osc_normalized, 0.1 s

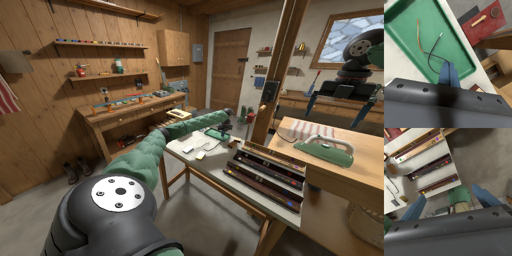R 762 89 1258, 0 0 -100, 0 -100 0, 110. L 891 615 886, 13 18 -97, 80 -59 0, 1. Camera 124 75 1448, 55 68 -48, 77 -64 -1

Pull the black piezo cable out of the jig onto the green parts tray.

[0.000, 0.000, 0.000, 0.000, 0.000, 0.000, -1.00, -0.002, 0.001, -0.002, 0.000, 0.000, 0.000, 1.00]
